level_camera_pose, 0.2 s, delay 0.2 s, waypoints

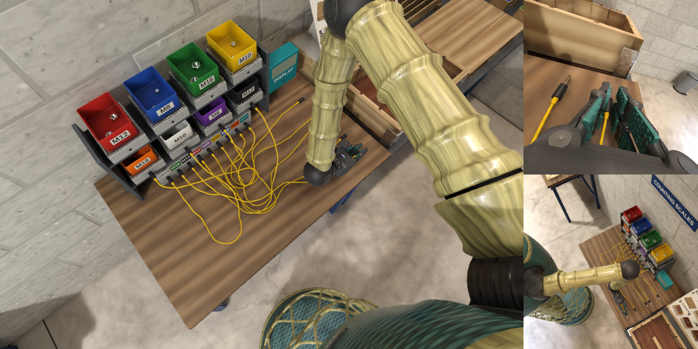R 323 954 503, 72 45 53, 59 0 -81, 13. Camera 984, -2 92 40, 100 2 0
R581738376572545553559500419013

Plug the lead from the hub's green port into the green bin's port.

R581738376572545553559500419000
